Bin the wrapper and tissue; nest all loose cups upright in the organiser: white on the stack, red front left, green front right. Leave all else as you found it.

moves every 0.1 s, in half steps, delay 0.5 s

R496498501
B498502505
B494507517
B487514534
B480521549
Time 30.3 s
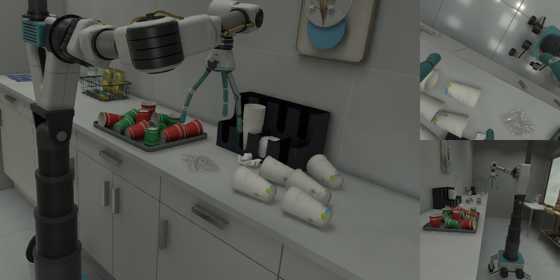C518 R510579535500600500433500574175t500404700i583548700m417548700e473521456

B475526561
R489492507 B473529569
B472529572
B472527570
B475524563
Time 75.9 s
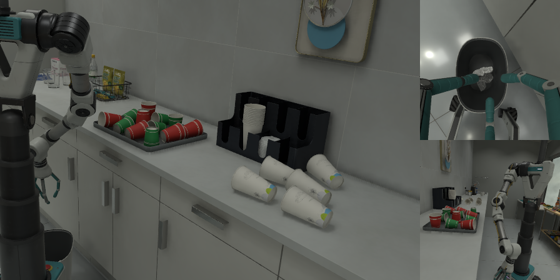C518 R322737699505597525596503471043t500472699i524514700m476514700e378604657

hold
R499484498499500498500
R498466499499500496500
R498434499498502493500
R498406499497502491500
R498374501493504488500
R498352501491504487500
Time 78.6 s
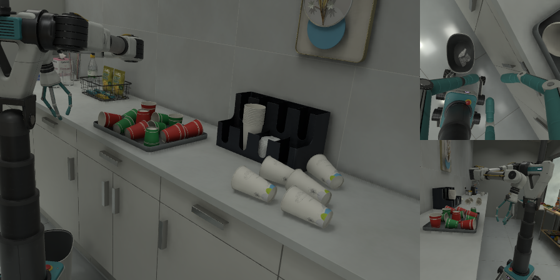C518 R347624682517597519594489468043t500472699i524514700m476514700e421550683

hold
hold
hold
hold
hold
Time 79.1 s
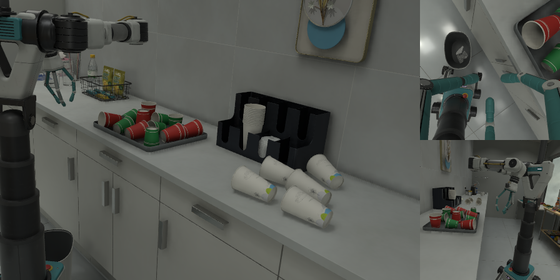C518 R352610678519597518594488468043t500472699i524514700m476514700e425532683

hold
R494500498
hold
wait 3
B498496500
B493486500
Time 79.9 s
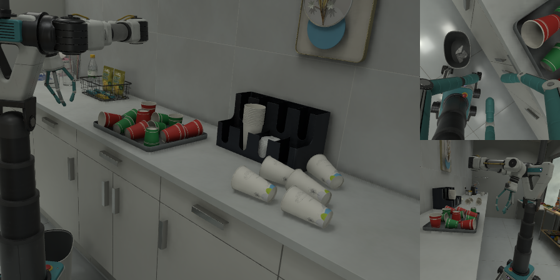C518 R352610678519597517594487468043t500472699i524514700m476514700e424531683

B486473500
B479460501
B475450501
B472445501
B472446501
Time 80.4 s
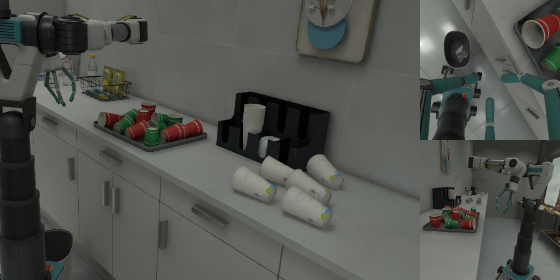C518 R352610678519597517594487468043t500472699i524514700m476514700e425531683

B474452501
B479462500
B485474500
B492488500
hold
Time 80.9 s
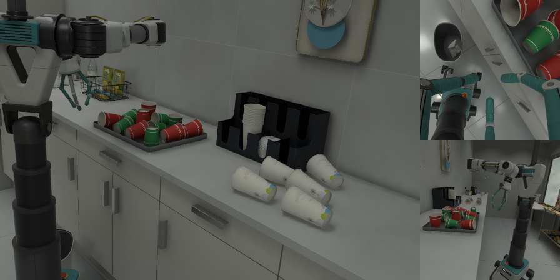C518 R375610665519597517594487468043t500472699i524514700m476514700e446531671

hold
hold
hold
hold
hold
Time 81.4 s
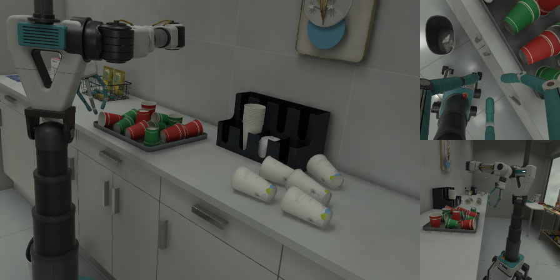C518 R391610656518597518594488468043t500472699i524514700m476514700e460531663

hold
hold
hold
hold
R503498511498492499500
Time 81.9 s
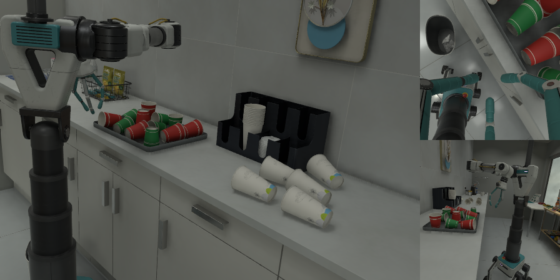C518 R389610657519597517594487468043t500472699i524514700m476514700e461531662

R512500531496484499500t500503500i497498500m503499500
R529500565492466498500t500505500i495497500m505497500
R541502594488452497500t500505500
R555502625487436496500t500505500i495498500m504497500
R562504644485426495500t500501499i497499499m502499499
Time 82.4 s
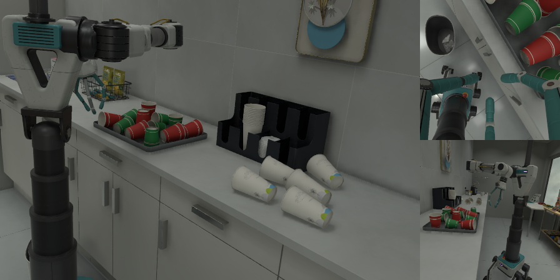C518 R390610657519597517594487468043t500472699i524514700m476514700e462531662

R568502656485418495500t500505499i492496498m508496498
R571502661487414496500t500501500i499499500m502499500
R572502665487412496500t500505500i495497499m505497499
R572504665488410497500t500500501i503501501m497501501
R572504665488410497500m498501501
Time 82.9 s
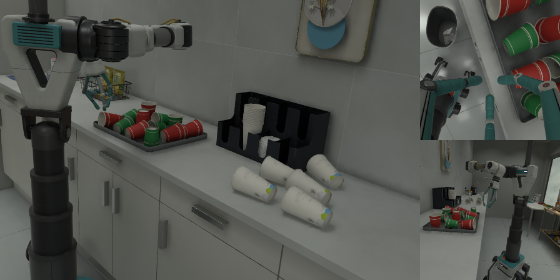C518 R396611673516598515599484497029t500479699i517510700m482510700e471530658

R570504665490410497500
R570504663492410498500t500499500
R569504660494412500500
R564502649494418500500
R557502630496428499500
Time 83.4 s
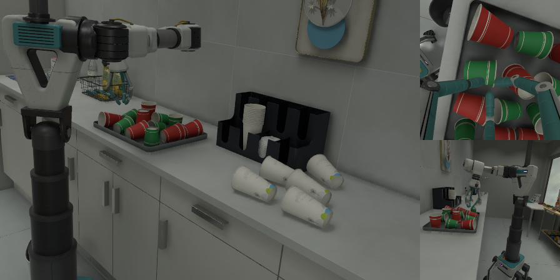C518 R411612707510599512582485555021t500482699i514508699m485508699e479531652

R541500600498444499500
R528498569501460498500
R514496538502476499500
hold
hold
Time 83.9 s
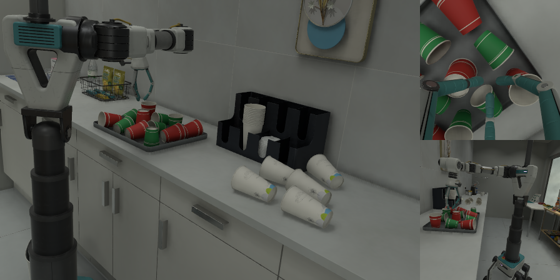C518 R425613739503600508536491593025t500481699i516509699m484509700e472534657

R499498498
R497498497500500500500
R497498497
hold
hold
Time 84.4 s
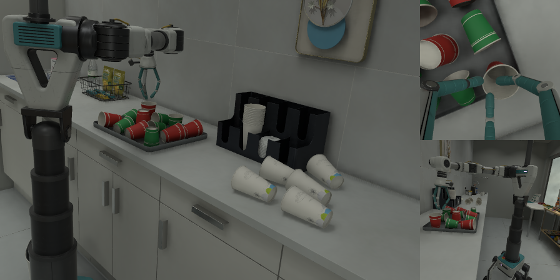C518 R430614752501600509514491599025t500481699i516509699m484509700e463536662

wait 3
R499496498
hold
hold
R495504494
R495512494
R495528494
R495540496
R495544496
R496542499
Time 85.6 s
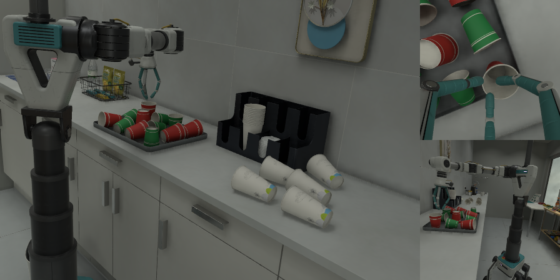C518 R431614752501600509514491599025t500481699i516509699m484509700e463536662

R498536499
R498532499
R498524499
R496516499
hold
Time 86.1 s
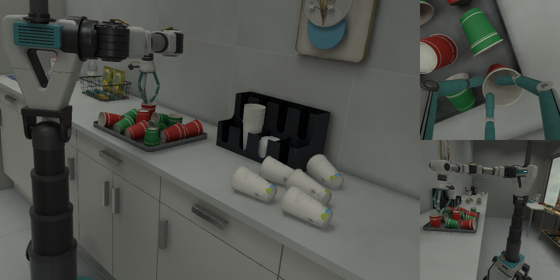C518 R430620751501600509514491599025t500481699i516509699m484509700e462539662

hold
hold
Rt500503500i498499500m503499500
Rt500505500i496498500m505498500
Rt500505500i496498500m505497500
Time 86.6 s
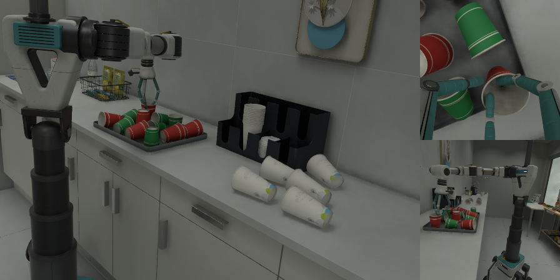C518 R430626752501600509514491599025t500481699i516509699m484509700e461542662

Rt500505500i496498500m504497500
Rt500505500i496498500m504497500
Rt500505500i496498500m505497500
Rt500505500i496498500m505497500
Rt500505500i496498500m505497500
Rt500500499i496497500m505497500
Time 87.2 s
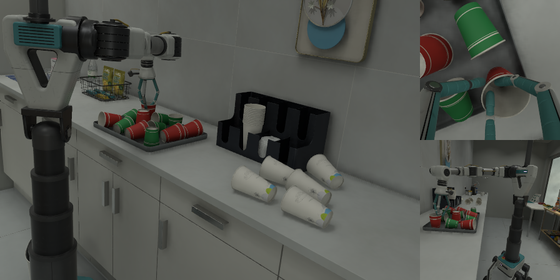C518 R430627752501600509514491599016t500486699i513507699m488507700e461542662

Rt500499500i496497500
Rt500503499i498498499m503498498
Rt500509498i493496497m508496496
R499496498m508495496
R499490498i493496497
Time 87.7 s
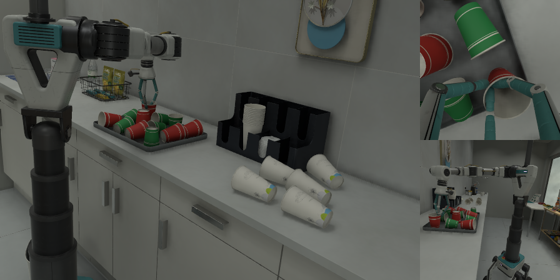C518 R430627752501600509514491599003t500492700i507505700m494504700e461542662

R499480498
R497460497
R497442497
R497424497
R497416497
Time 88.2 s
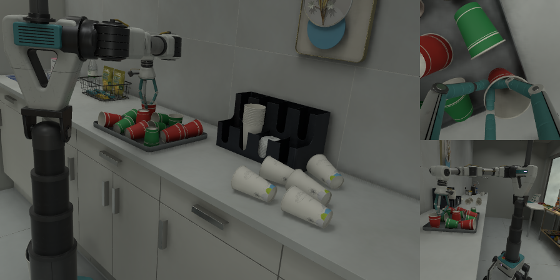C518 R430627752501600509514491599000t500493700i506504700m496503700e461542662

R499424496
R499440498
R499464496
hold
hold
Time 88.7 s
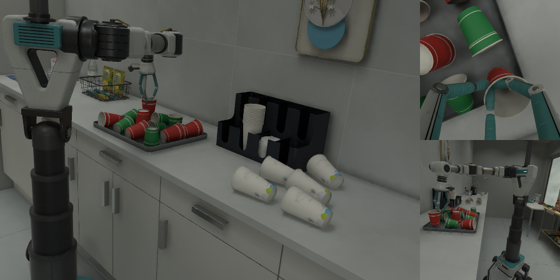C518 R430619752501600509514491599000t500493700i505504700m496503700e462538662

hold
hold
R507490490500502500500
R523480480500506500500
R547462460500510500500
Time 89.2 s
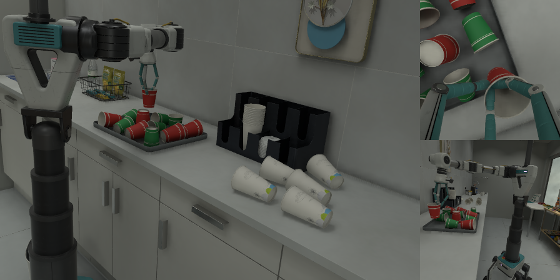C518 R430609752501600509514491599000t500493700i505504700m496503700e462533662

R572446440501516498500e585468454
R594430424501520498500
R608422411500524500500
R616424405500524500500
R618432404500524500500
R621448401500524500500
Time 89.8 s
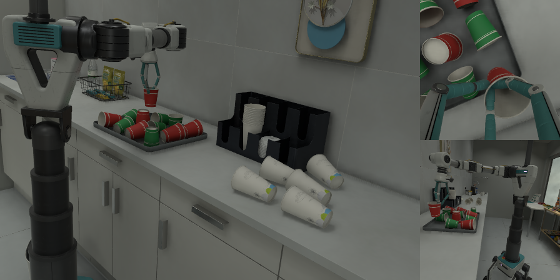C518 R433606749501600509516491598000t500493700i505504700m496503700e467532660

R624464399500526500500
R629480395501526498500
R633490391501526498500
R636496388501526498500
R638498387500526500500
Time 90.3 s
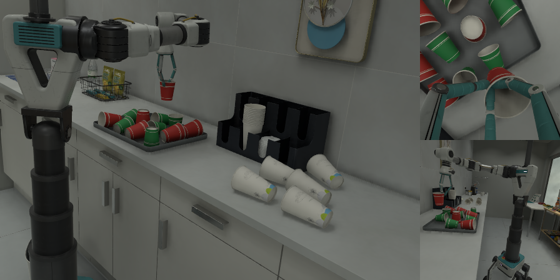C518 R455592733503599510531490595000t500493700i505504700m496503700e489525644

R637496389500526500500
R635498390500526500500
R632502393501526498500
R627510396501524498500
R616526405501522498500
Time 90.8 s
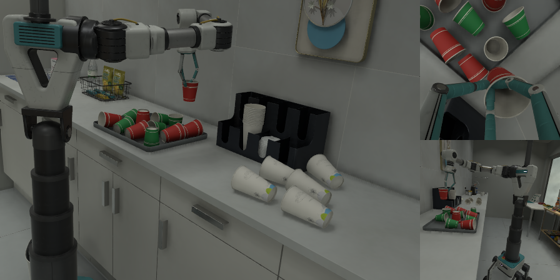C518 R482588711506599510548489587000t500493700i505504700m496503700e508525621

R602540418501520498500
R578560435501516498500
R554572453501512498500
R527582473
R510586486
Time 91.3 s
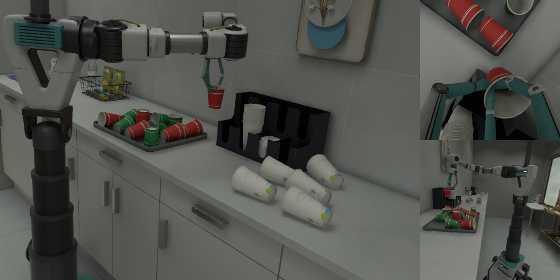C518 R511589689507599510563488577000t500493700i505504700m496503700e519529595

R502590494
R499590498
R497584497
R497576497502500501500
R496562499
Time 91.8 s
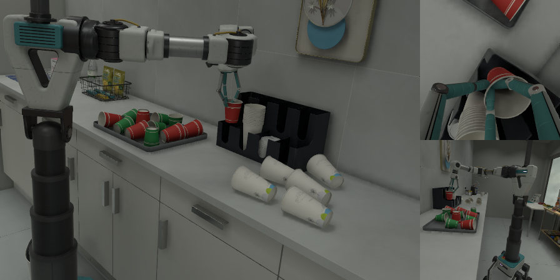C518 R527601677509599509571487570000t500493700i505504700m496503700e521532580

R497550497
R496532499
R497518497i494496497m507495497
R497508497t500504499i496497498m504497498
Rt500499499i501500499m499500499
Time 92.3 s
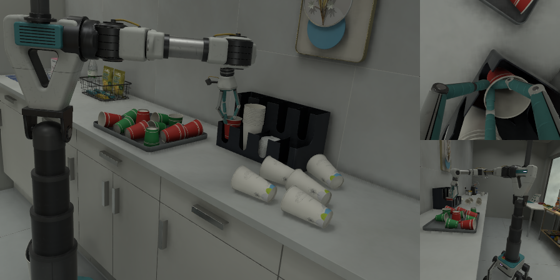C518 R527619676509599509571487569000t500493700i505504700m496503700e521534581

Rt500496500i503502500m495502500
Rt500496500i504502500m495502500
Rt500497500m495502500
R498496499t500498500i502501500
R500496500t500497500i503501500m497502500
